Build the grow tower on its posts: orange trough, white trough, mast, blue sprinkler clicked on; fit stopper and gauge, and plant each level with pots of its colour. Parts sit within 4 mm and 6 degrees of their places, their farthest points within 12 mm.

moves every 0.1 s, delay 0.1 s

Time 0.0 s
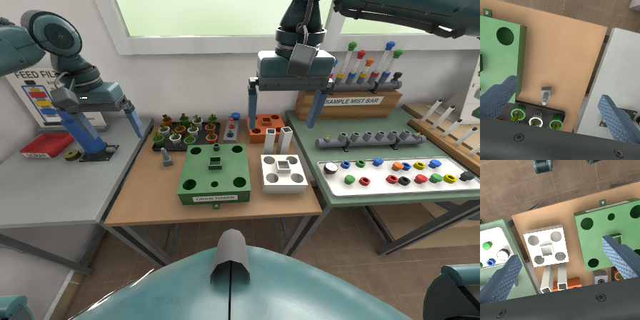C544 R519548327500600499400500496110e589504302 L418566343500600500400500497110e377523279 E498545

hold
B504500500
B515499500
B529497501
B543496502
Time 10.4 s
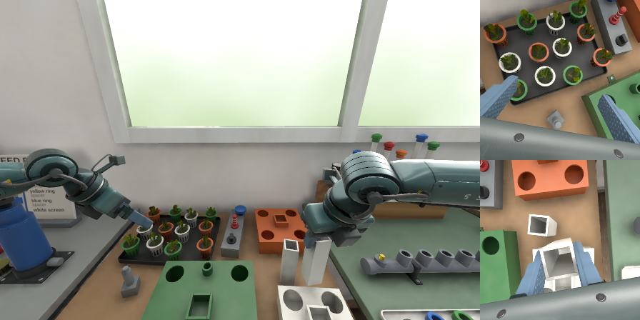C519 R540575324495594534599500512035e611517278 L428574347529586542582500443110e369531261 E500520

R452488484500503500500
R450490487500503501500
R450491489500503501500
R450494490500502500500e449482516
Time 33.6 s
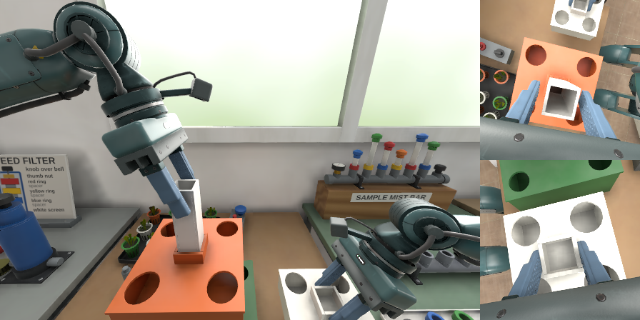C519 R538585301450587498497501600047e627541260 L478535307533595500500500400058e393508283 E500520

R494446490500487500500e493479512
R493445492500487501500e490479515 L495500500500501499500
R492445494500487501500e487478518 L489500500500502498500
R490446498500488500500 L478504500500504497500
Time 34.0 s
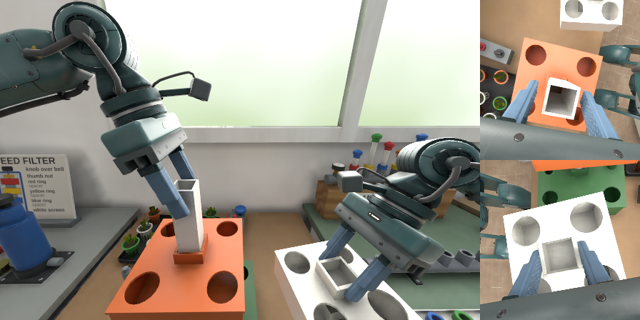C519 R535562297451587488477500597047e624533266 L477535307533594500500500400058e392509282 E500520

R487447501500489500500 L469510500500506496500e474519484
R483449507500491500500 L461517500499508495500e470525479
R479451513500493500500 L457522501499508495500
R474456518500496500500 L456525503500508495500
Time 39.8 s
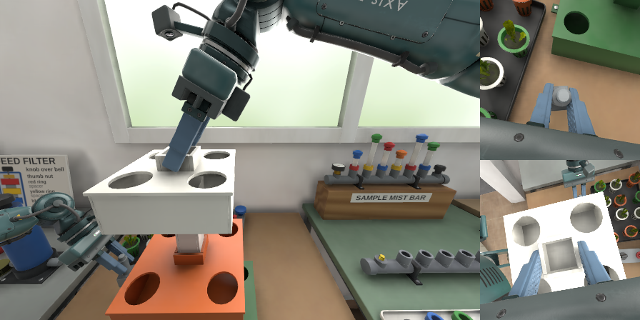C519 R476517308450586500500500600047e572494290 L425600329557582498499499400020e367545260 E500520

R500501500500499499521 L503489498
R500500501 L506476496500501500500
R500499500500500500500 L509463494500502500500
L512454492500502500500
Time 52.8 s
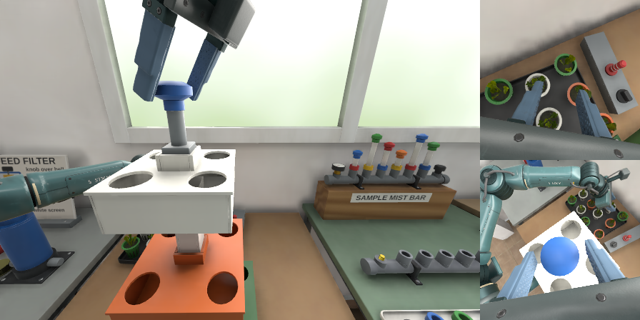C519 R476496308448582523540500592066e570483278 L454586383537582543577500436046e394534295 E500520

R517480495
R525473493
R529470493e511495486
R529471494
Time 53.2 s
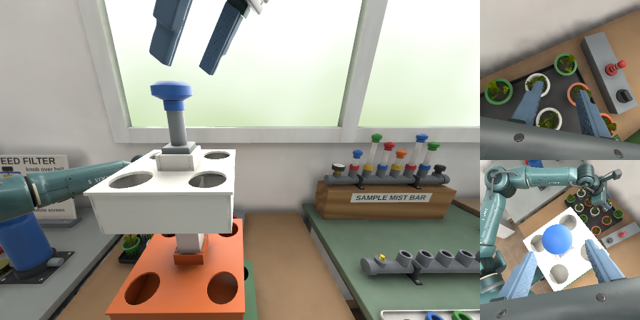C519 R484486306447582523540500592066e572482275 L454586383537582543577500436046e394534295 E500520

R524477495500501500500
R517485497
R508492499
R502498500
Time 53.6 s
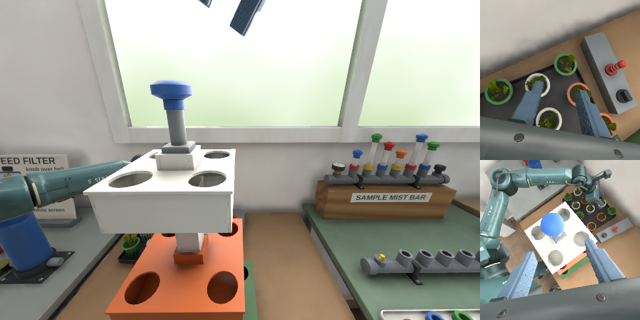C519 R493477304447582523541500591066e576480271 L454586383537582543577500436046e394534295 E500520

hold
hold
B499500501
B492501510
B479503526
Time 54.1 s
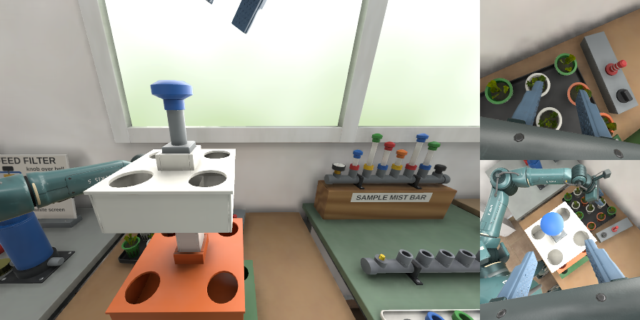C519 R493477304447582523541500591066e576480270 L454586382537582543576500436046e394534295 E500520

B466504543
B456505556
B452505561
L500500499 B453504560
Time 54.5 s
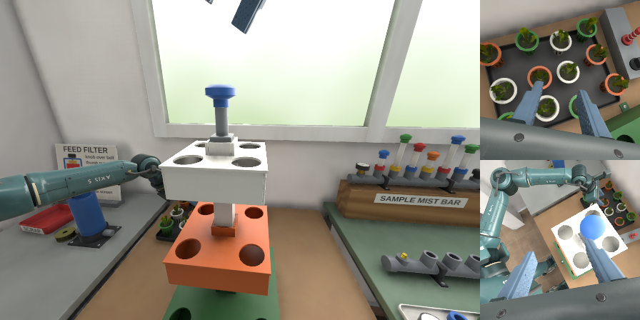C519 R493477304447582523541500591066e578480271 L454586383537582543577500436046e396534300 E500520

B459504552
B470503539
B484502521
hold
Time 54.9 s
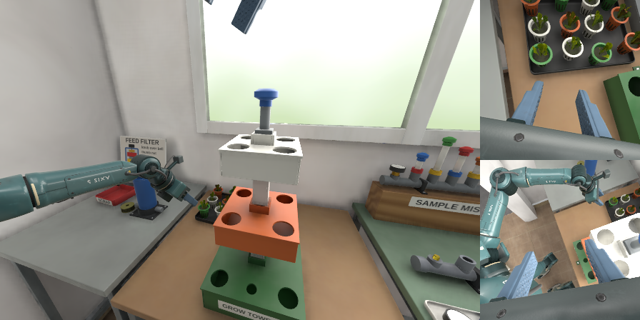C519 R493477304448582523541500591066e577480271 L454586383537582544577500436046e395534297 E500520

hold
hold
hold
hold
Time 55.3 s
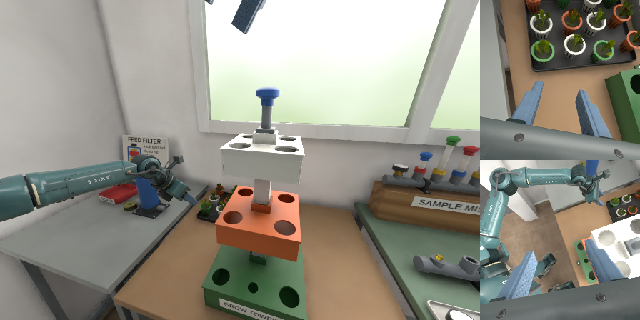C519 R493477304448582523541500591066e576480270 L454586382537582543577500436046e394534295 E500520

hold
hold
B499496503
B498489507
B496482512
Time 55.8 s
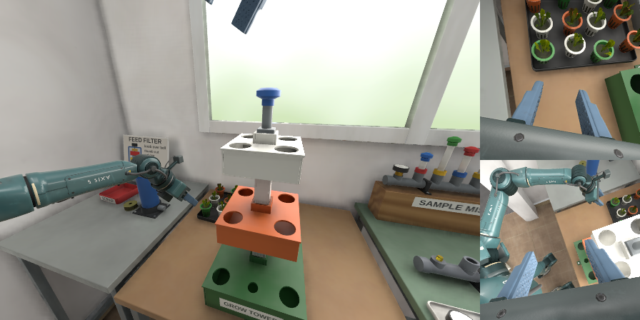C519 R493477304448582523541500591066e576480270 L454586382537582543577500436046e394534295 E500520

B495476516
B494472519
B494469521
B494467522
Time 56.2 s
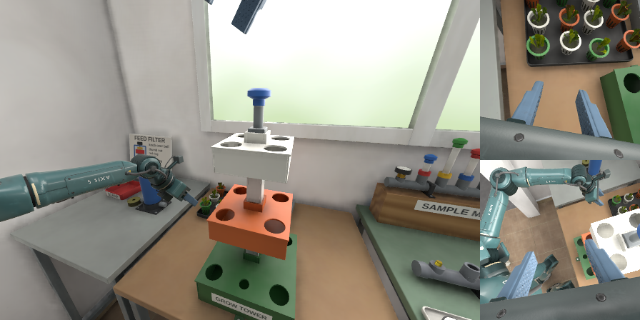C519 R493477304448582523541500591066e575480270 L454586382537582543577500436046e393534296 E500520

B494468522
B494471520
B495475517
B496481514
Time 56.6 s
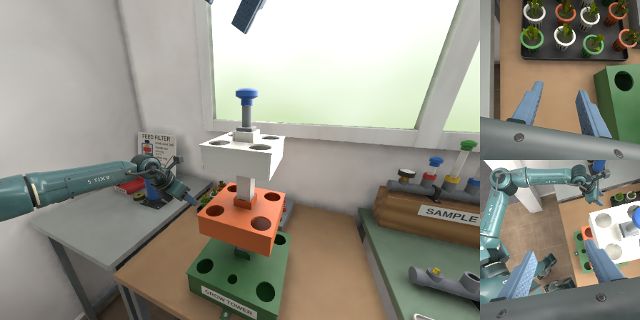C519 R493477304447582523541500591066e575480270 L454586382537582543577500436046e393534296 E500520

B497488509
B499495504
hold
hold
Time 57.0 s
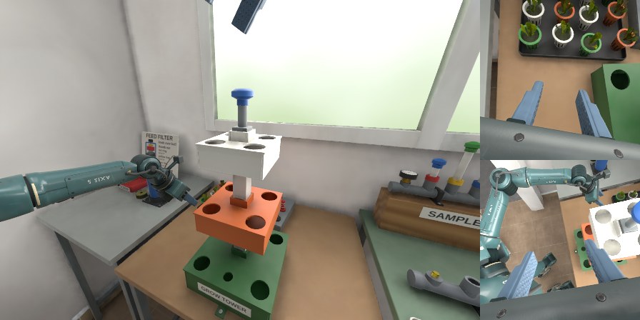C519 R493477304447582523541500591066e576480271 L454586382537582543577500436046e394534295 E500520

hold
hold
hold
hold
R507508505
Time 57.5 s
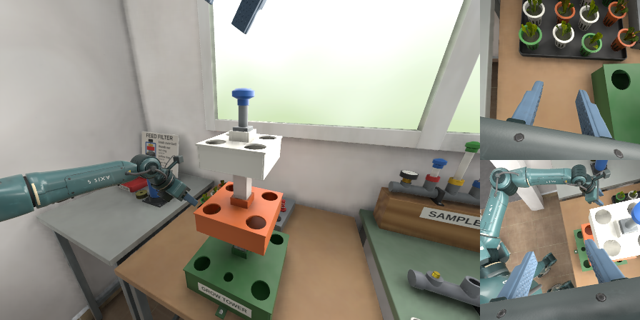C519 R493477304448582523541500591066e576480271 L454586382537582543577500436046e394534295 E500520

R514516511500501501500
R523525519500502501500
R528532523501502501500
R531536525501502501500
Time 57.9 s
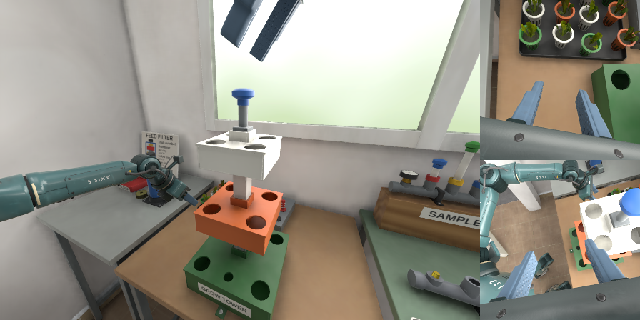C519 R501486310447581525543500590066e583484272 L454586382537582543576500436046e394534295 E500520

R531537526500502501500
R530537526500503501500
R530538527501503501500e528524499
R529539528501503501500
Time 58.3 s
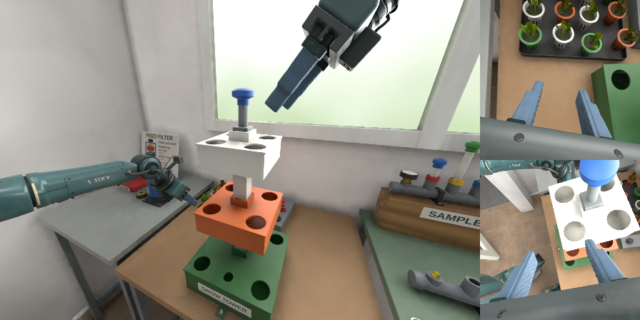C519 R514502321446580527546501589066e598496275 L454586382537582543577500436046e394534295 E500520

R527539528500503501500
R525539529500503501500
R523539530501504501500
R522540530501504501500
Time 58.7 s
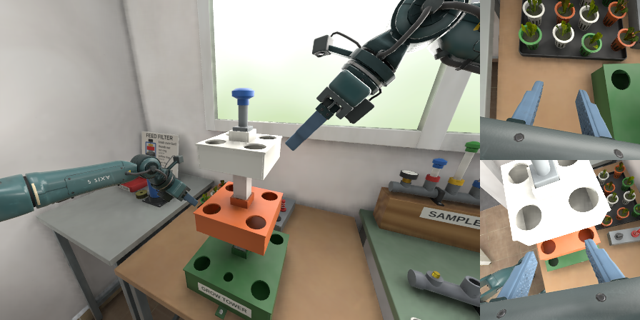C519 R526519334446579530550501587066e608507275 L454586382537582543577500436046e394534295 E500520

R521541530501503501466e512520500
R519542531501503502500
R517541531502503502500
R515542531502502502500
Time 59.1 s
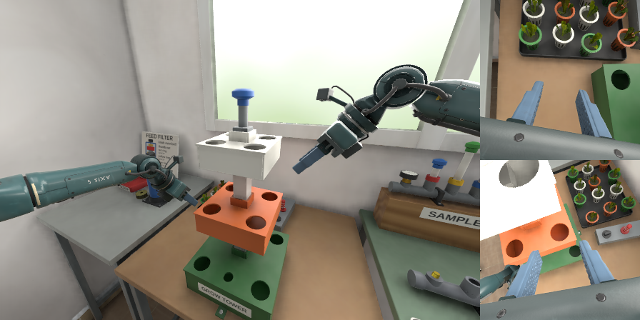C519 R534538347446577534554501584048e613517276 L454586382537582543577500436046e394534295 E500520

R513543531502501502500
R511543531502501502500
R508543531502499503500
R504543531502497504500e494520514
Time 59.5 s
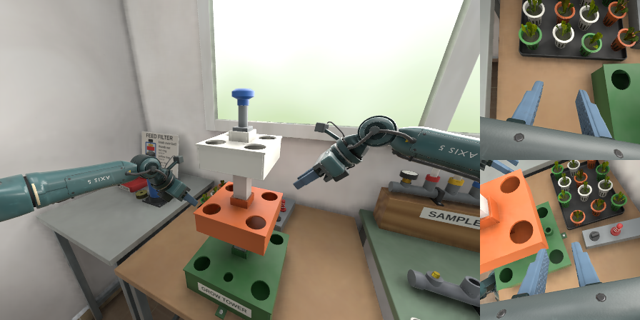C519 R540557361444574537555500583032e614526279 L454586382537582543577500436046e394534295 E500520

R501543531503497505500e491520516
R498543532503495505500
R496543532503494505500
R493542532504493506500
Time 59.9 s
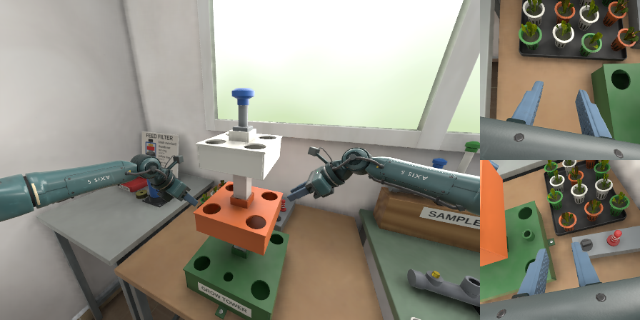C519 R540576375436568535549501587032e610536287 L454586382537582543577500436046e394534295 E500520

R491541532504493506500
R491538530503493505500
R491534527503493505500
R493526520502494504500
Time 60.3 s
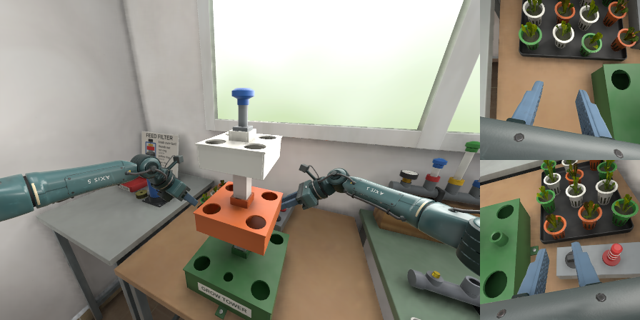C519 R537593388427561531539501592032e598551297 L454586382537582543577500436046e394534295 E500520

R495518514501496503500
R498509508
hold
hold
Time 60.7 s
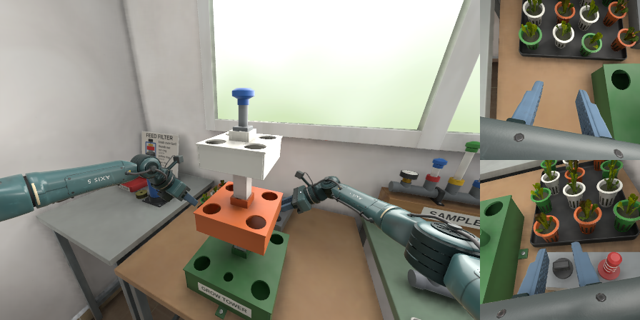C519 R535600393423558528534501594032e584558304 L454586382537582543577500436046e394534295 E500520

hold
R498508498500497500500
R496516496500495500500
R496519497
